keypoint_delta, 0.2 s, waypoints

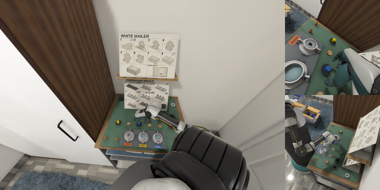R -22 677 429, 0 100 0, -97 0 25, 41, tips 15 8 124, 15 85 126, 6 43 74, -10 40 66, -21 40 59. Base. Head -43 42. Camera 754, 0 67 74, 100 0 0

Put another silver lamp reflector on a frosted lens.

R529500533492500492507500509t500500500i500500500m500500500r500500500l500500499 B500500500
